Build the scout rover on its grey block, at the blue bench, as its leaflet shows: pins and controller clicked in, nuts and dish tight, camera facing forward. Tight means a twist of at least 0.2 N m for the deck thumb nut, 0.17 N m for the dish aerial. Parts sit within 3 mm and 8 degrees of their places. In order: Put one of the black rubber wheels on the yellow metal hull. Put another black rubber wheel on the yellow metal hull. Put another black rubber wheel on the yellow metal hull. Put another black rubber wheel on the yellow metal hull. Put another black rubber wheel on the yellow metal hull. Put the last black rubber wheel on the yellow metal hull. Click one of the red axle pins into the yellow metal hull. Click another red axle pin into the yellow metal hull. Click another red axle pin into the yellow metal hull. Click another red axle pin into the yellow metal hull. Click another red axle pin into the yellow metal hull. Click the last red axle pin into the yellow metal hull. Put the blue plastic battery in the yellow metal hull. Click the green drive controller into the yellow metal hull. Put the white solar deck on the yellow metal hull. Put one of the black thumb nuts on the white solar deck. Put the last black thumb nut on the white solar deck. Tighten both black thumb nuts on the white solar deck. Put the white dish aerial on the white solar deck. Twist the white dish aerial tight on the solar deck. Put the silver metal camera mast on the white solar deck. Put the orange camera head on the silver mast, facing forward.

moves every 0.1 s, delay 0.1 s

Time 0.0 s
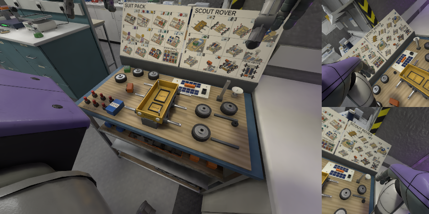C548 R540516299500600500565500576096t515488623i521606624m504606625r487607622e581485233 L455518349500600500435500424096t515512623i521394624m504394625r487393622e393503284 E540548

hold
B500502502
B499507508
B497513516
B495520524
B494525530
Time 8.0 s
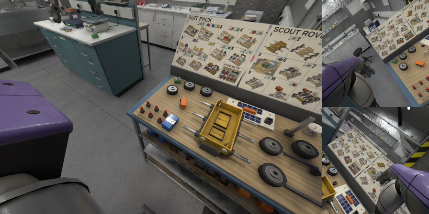C548 R605550294512594532518466592096t515488623i521606624m504606625r487607622e612555196 L447519347500600500442500418096t515512623i521394624m504394625r487393622e390513284 E535548

R510521460484508506500e499501482
R508517465486506505500e498502485
R505512473489504504500e499500489
R503508480492503502500e499499492
R501505487494502501500
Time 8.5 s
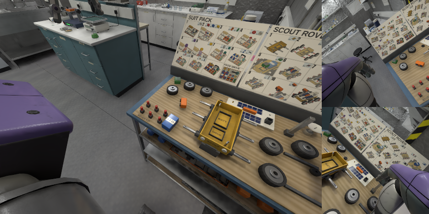C548 R609561273501600505533495594096t515488623i521606624m504606625r487607622e611556186 L447519347500600500442500418096t515512623i521394624m504394625r487393622e390513284 E535548

R501501494
R501501499
hold
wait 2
L501501500
L504505502499501501500
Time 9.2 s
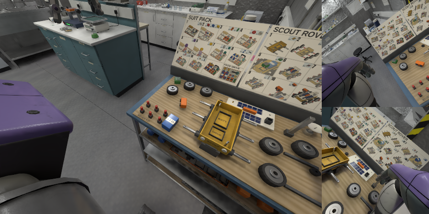C548 R610563269500600500535500594096t515488623i521606624m504606625r487607622e611556185 L447519347500600500442500418096t515512623i521394624m504394625r487393622e390513284 E535548

L510514505499502501500e504508512
R500500500 L517524509498503502500e506517520
L525532511498504502500e510523527
L534539511497505503500e515528533
L542543509498506503500e520533536
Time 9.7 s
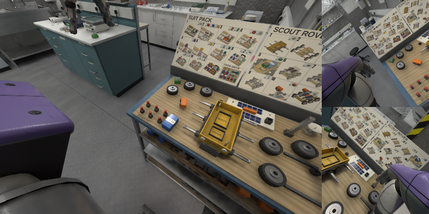C548 R610562269500600500534500594096t515488623i521606624m504606625r487607622e611556185 L454528350497600498439496421096t515512623i521394624m504394625r487393622e392519292 E535548

L548545505499507502500e525538536
L552543501500507501500e529539534
L555540496501507500500e533540531
L555535492501507498500e534538526
L551529488502506497500e532535519
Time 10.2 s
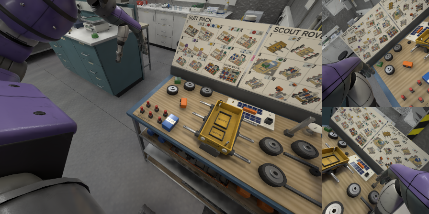C548 R610563269501600500535500594096t515488623i521606624m504606625r487607622e611556185 L479551352494600496430493429096t515512623i521394624m504394625r487393622e407539310 E535548

L546523486502506497500e531531515
L538516487502505497500e527525511
L529511489501503497500e521520507
L519506492501502497500e514513504
L509503496
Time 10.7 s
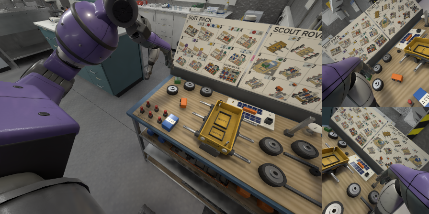C548 R610563269500600500534500594096t515488623i521606624m504606625r487607622e611556185 L500561346498600499424498435096t515512623i521394624m504394625r487393622e422554318 E535548

hold
hold
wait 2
Lr500503501
Li501500500m501500500r500525500
Li502500500m502500500r501555484
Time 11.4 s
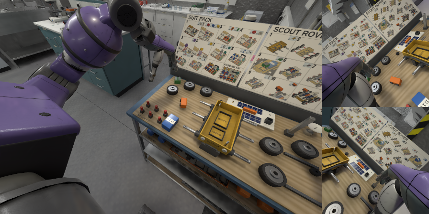C548 R610562269500600500534500594096t515488623i521606624m504606625r487607622e611556185 L504562344500600500423500436096t515512623i521394624m504394625r487394622e423555318 E535548

Lr502559458
Li502500500r502539446
Lr502512463
Lr501502484
Lr500500495
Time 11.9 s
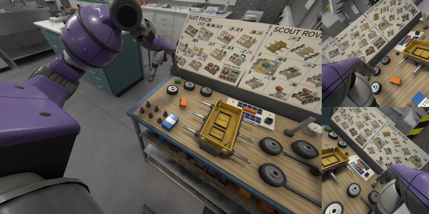C548 R610562269500600500534500594096t515488623i521606624m504606625r487607622e611556185 L504562344500600500423500436096t515512623i524395624m506394625r490460571e423555318 E535548

hold
Rr500498500
Ri501500500m501500500r500475500
Ri502500500m502500500r501445484
Ri502500500r502440459
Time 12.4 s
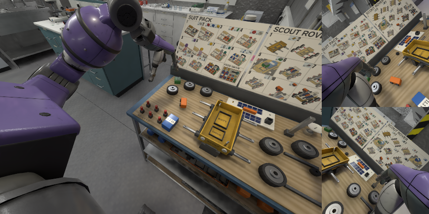C548 R610562269500600500534500594096t515488623i521606624m504606625r487600622e611556185 L504562344500600500423500436096t515512623i524395624m506394625r490460566e423555318 E535548

Rr502461446
Rr501488463
Rr501499483
Rr501500495
E497500
